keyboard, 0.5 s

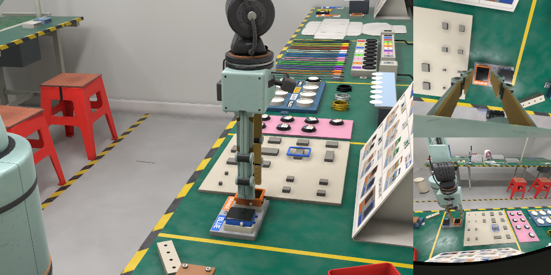R 68 501 1016, -1 100 0, -28 0 -96, 56. Camera 1371, -1 37 93, 100 4 0

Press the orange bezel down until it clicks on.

> x23
